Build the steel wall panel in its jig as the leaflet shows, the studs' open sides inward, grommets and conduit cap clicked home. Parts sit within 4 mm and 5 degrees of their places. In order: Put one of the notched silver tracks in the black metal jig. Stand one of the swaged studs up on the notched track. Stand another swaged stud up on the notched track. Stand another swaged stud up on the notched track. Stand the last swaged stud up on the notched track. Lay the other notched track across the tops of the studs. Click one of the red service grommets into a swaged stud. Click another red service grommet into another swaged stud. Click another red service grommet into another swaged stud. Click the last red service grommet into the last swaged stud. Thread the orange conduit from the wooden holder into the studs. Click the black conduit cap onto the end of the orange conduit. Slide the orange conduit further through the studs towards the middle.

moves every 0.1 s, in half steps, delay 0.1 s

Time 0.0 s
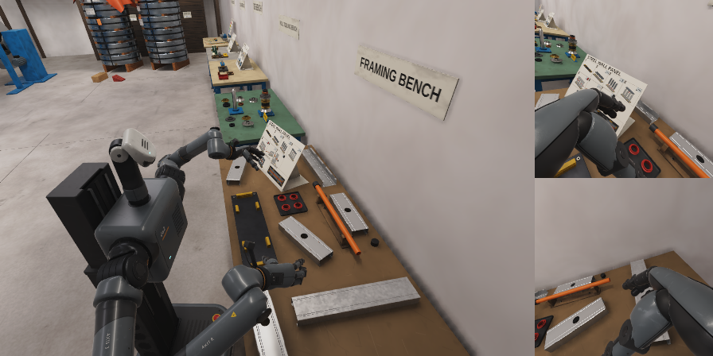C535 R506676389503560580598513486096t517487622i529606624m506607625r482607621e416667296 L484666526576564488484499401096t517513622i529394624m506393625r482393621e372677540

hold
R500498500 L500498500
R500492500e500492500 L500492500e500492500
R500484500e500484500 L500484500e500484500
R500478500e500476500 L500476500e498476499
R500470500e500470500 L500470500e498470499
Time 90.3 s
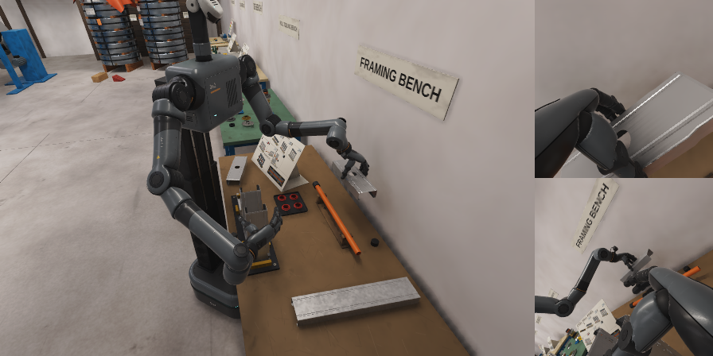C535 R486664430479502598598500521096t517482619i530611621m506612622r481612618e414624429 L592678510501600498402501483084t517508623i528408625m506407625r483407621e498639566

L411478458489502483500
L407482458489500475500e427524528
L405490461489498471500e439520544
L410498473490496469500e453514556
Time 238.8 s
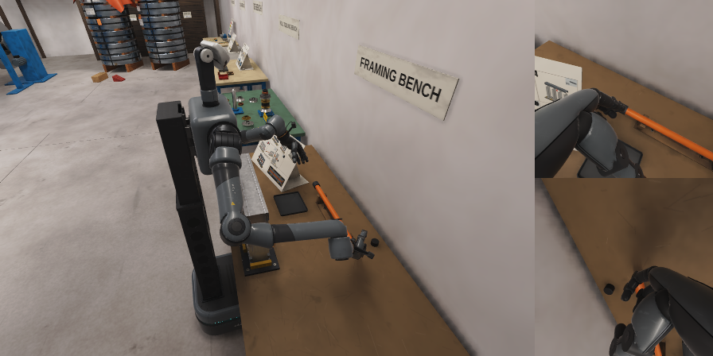C535 R588706437565502576498600500024t517519611i526575615m506543580r487540567e469653403 L534680547526574438448456427096t517513622i529394624m506393625r482394621e443673608

Rt500472508i502524506m500560539
Rm500547521
Ri501506498m500529503
Rt500496499i500503499m500512499
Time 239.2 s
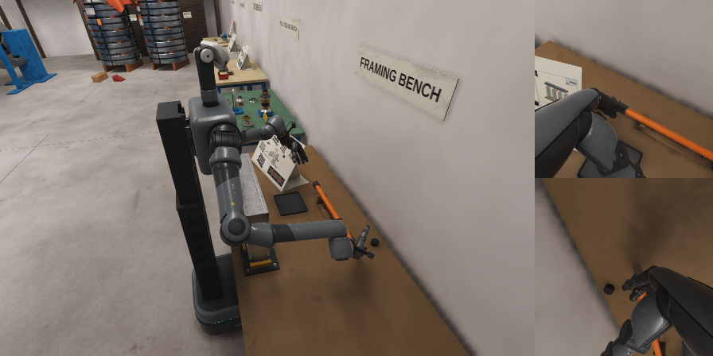C535 R588706437565502576498600500094t517490623i529603624m506598625r487540567e469653403 L534680547526574438448456427096t517513622i529394624m506393625r482393621e443673608

hold
Rt500507501i499495501m500497500 Lt500498501i500502501m500502500r500503500
R507484504493496501500t500511501i499487501m500488500 L507508492506504497500t500493502i499507501m500508500r501508500
R517468507486490501500t500511501i499485501m500487500 L513516484515510494500t500488502i499511501m500512500r501512500
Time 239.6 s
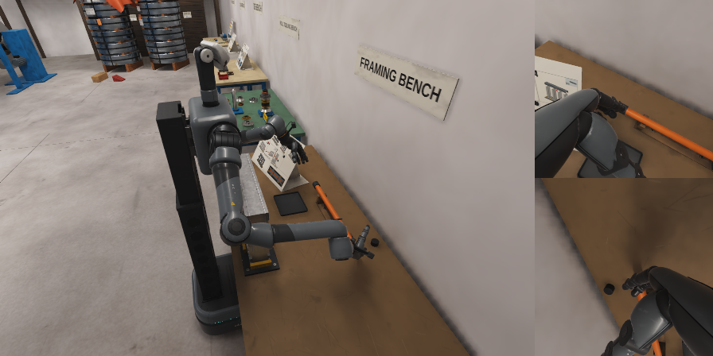C535 R588706437565502576497600499095t517492623i529602624m506603624r487540567e469653403 L534680547526574438448456426096t517512622i529396624m506394625r482395621e443673608

R525468512479484500500t500511500i499487500m500488500 L522522478522514494500t500487501i499512500m500512500r501512500
R525480516473482499500t500513500i499489500m500488500 L527526472524516493500i499511500m500512500r501512500
R524488518470482500500t500511500i500496500m500495500r500500499 L527526467525518491500i499511500m500512500r501512500
R523492517470480500500t500502500i500499500m500499500r500501500 L526524466525520491500i500505500m500506500r500505500
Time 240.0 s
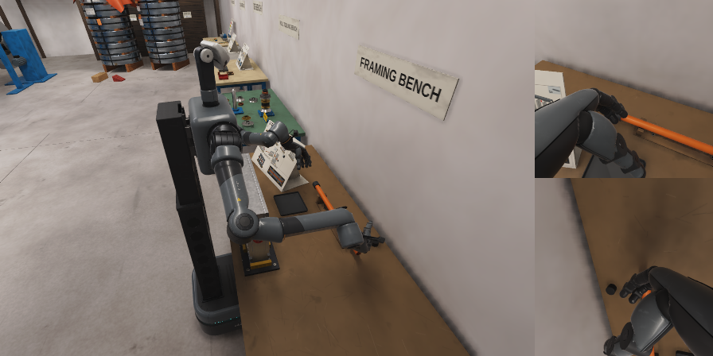C535 R592700441556516582499598482063t517507623i527585625m506587624r487540567e476648401 L539685542523582448438472427071t517498626i527411625m506410625r484410621e450671608

R519496515470480500500t500503500i500498500m500497500 L525522468525518491500t500498498i500504500m500505500r500505500
R518500517471480498500t501515499i499491500m500492499r500500499 L525522468526518489500t500492499i500503500m500503500
R518504517471480498500t500502500i500498500m500499500r500499500 L524522465526518489500t500492501i500506500m500504500e544486490
R520506518470480500500m500499500 L524522465525518491500t500499500i500501500m500502500
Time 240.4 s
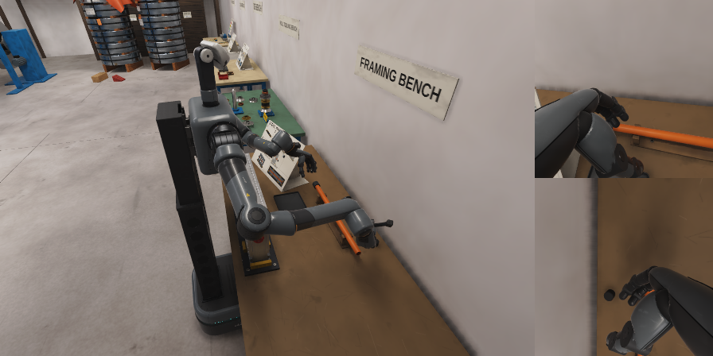C535 R596700444543533584504592461048t517516623i527580625m506582624r487540566e484644402 L544691535523590462427491433059t517492624i527417625m506416625r484417621e459669605

R519506520470482500500i500503500r500500501 L525522468527518492500t500499500i500501500
R517506519470482500500 L523522467525520491500t501485498i499507499m500504499
R515506518470480500500t500499500 L523522467525520491500t500500499i500499500m500499500
R517508519470480500500 L524522465525518491500t500501500m500499500
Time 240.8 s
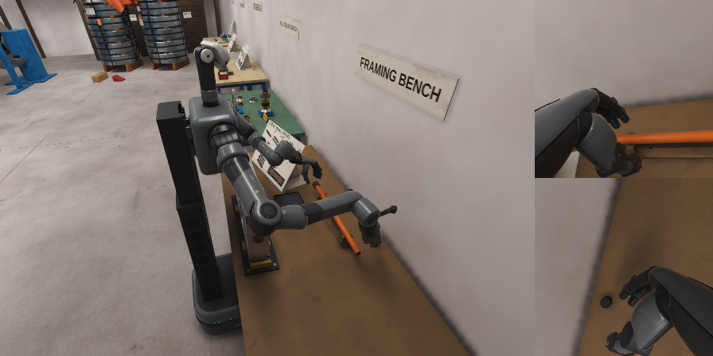C535 R600703448531552580511581443055t517511623i527583625m506583624r487540567e493642405 L550696528525594478418508444046t517484623i526422624m506420624r484417621e468667602

R516510520471480498500 L526526466525518491500
R516512520471482498500 L525528468525518491500
R516512520470482500500 L525530468525518491500e535484474
R515512522470480500500 L526534469525520491500
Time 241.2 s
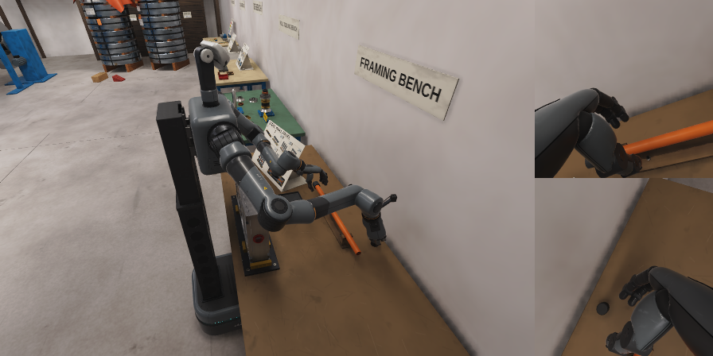C535 R603705452520568570521567429055t517511623i527583625m506582624r487540567e500642409 L556701522529595493412524459055t517489624i527418625m506418625r484417621e476664595

R514512519470480500500 L532546472525520491500
R513514521471480498500 L535556474525518491500
R516514520471482498500 L530558482518512492500
R515518522470482500500 L523552492509508496500
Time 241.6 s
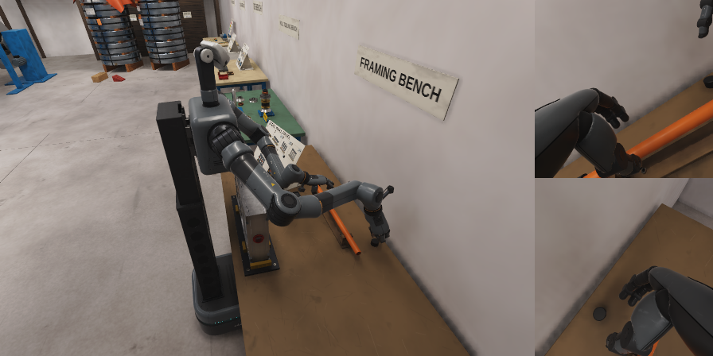C535 R606709456510582556534550420055t517511623i527583625m506582624r487540567e507643415 L563712516535593508410536477055t517489624i527418625m506418625r484417621e482662588

R513518521470480500500 L514534499504504497500
R512518523471480498500
R513520521470480497500
R513524521470480500500
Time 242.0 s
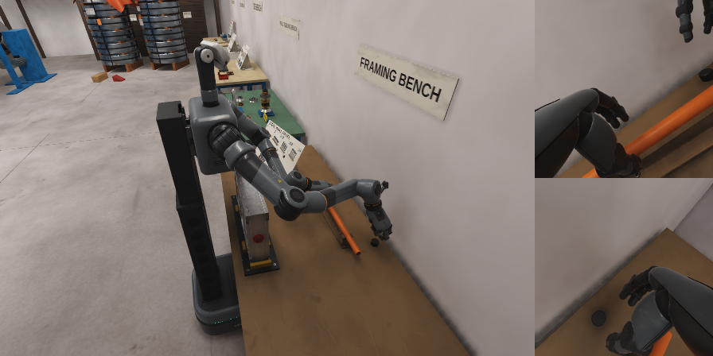C535 R609713460504593537546532417055t517511623i527583625m506582624r487540567e513644423 L566718516537592510410538480055t517489624i527418625m506418625r484417621e483662584

R513526521470482500500
R513530521471482498500
R512538520471480498500
R512544520471480498500e519510549
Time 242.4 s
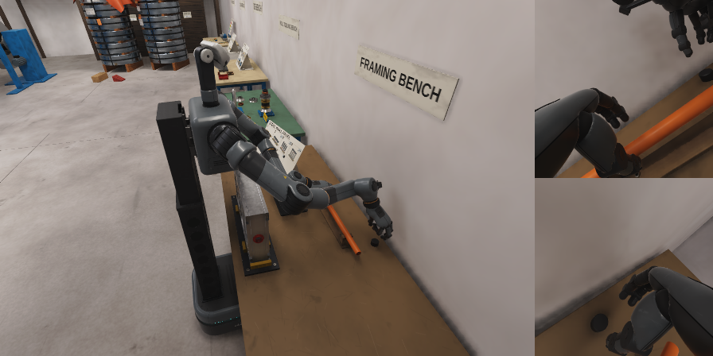C535 R612720463500599516558513420055t517511623i527583625m506582624r487540567e518646432 L566718516537592510410538480055t517489624i527418625m506418625r484417621e483663584

R507548516476484498500
R506548510482490499500
R502534505491494500500
hold
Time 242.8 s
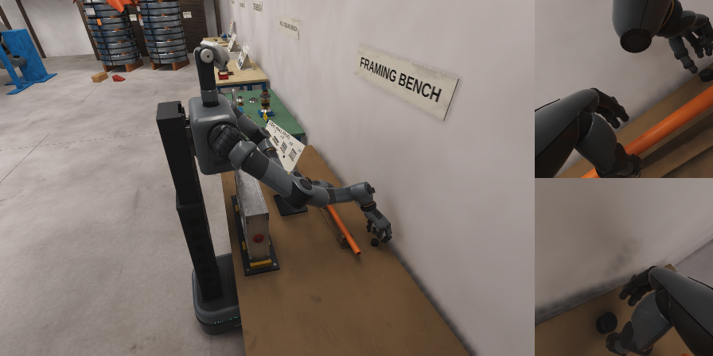C535 R614730466499600500567501425055t517511623i527583625m506582624r487540567e522649443 L566718516537592510410538480055t517489624i527418625m506418625r484417621e483663584

hold
hold
hold
R502520501
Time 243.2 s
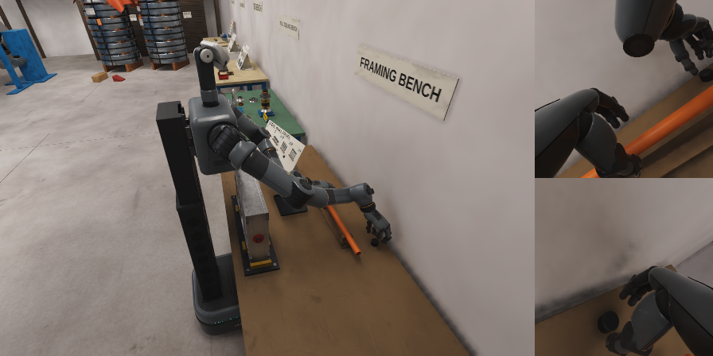C535 R614730466500600500567500426055t517511623i527583625m506582624r487540567e521650444 L566718516537592510410538480055t517489624i527418625m506418625r484417621e483663584

R502538501
R502542501
R500534500
R500524500499500497500
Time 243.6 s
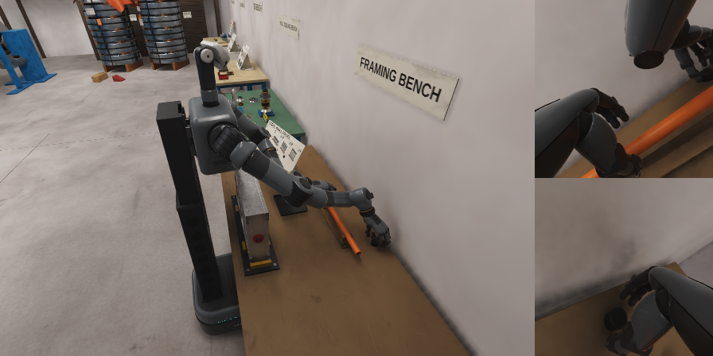C535 R614738466499600500567500426055t517511623i527583625m506582624r487540567e521652449 L566718516537592510410538480055t517489624i527418625m506418625r484417621e483663584

R500514500
hold
R499502502
hold
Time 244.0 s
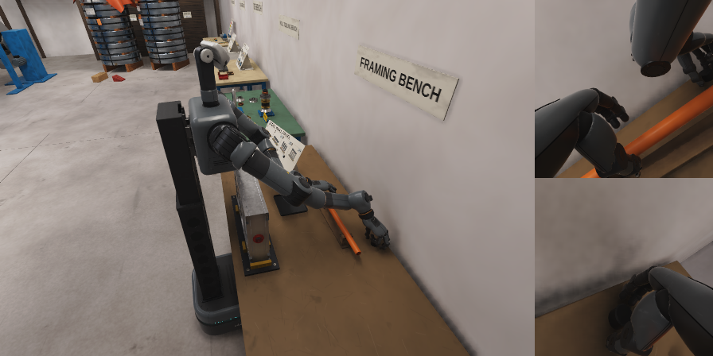C535 R614740466500600500567499426055t517511623i527583625m506582624r487540567e521654452 L566718516537592510410538480055t517489624i527418625m506418625r484417621e483663584

Rt500505500i500495500m500495500
hold
Rt500505500i500495500m500495500
Rt500504500i500495500m500495500
Rt500504500i500495500m500496500
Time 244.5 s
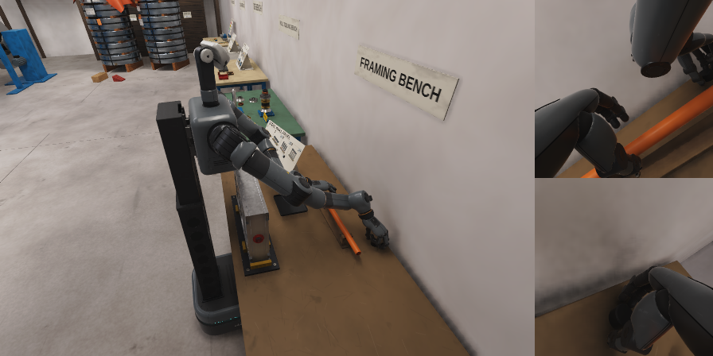C535 R614741466500600500567499426046t517515623i526578625m506578624r487540567e521654452 L566718516537592510410538480055t517489624i527418625m506418625r484417621e483663584

Rt500504500i500495500m500496500
Rt500504500i500495500m500496500
Rt500504500i500495500m500496500
Rt500504500i500495500m500496500
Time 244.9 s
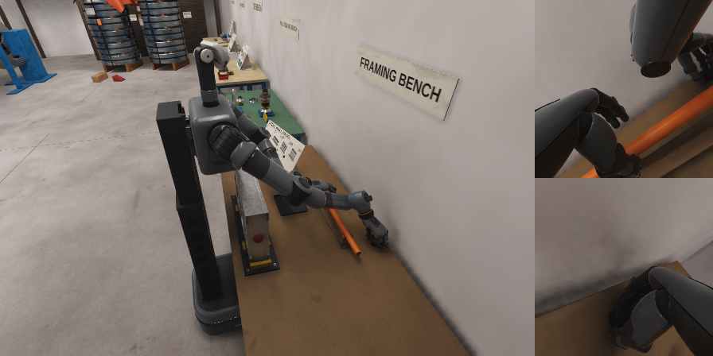C535 R614741466500600500567499426036t517520623i526572625m506573624r487540567e521654452 L566718516537592510410538480055t517489624i527418625m506418625r484417621e483663584

Rt500504500i500495500m500496500
Rt500504500i500495500m500496500
Rt500499500i500500499m500496500
Rt500502500i500498500m500501500
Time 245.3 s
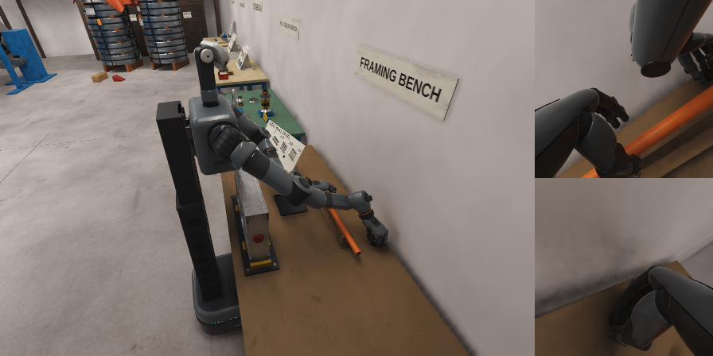C535 R614740466500600500567499426029t517522624i525568625m506568624r487540567e521654452 L566718516537592510410538480055t517489624i527418625m506418625r484417621e483663584

Rt501518496i499491498m500494498r500500498
Rt503533489i499484496m500487495r500500497
Ri499484494m500486494
Rt504530489i499482494m500485494r500500497
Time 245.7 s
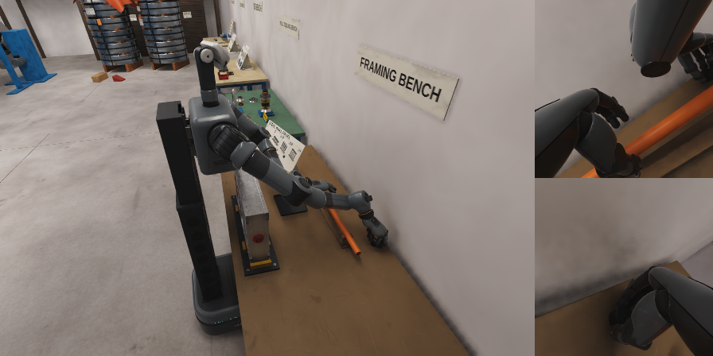C535 R614740466500600500567499426025t516525623i525567625m506567624r487540565e521654452 L566718516537592510410538480055t517489624i527418625m506418625r484417621e483663584

Rr500500497
Rr500500497
Rr500500497
hold
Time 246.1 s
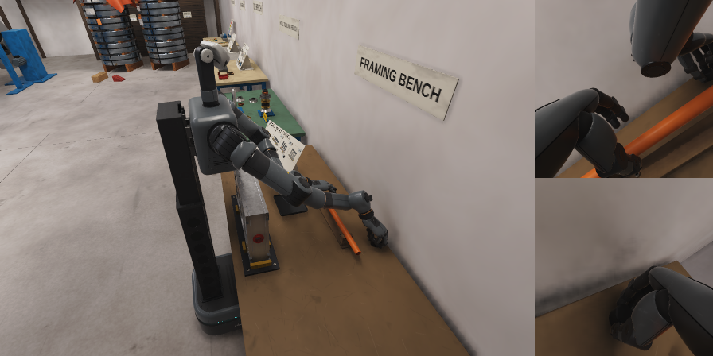C535 R614741466500600500567499426024t516526623i525566625m506567624r487540562e521654452 L566718516537592510410538480055t517489624i527418625m506418625r484417621e483663584

Rr500501497
R500498500
R500488500
R500474500r500501498
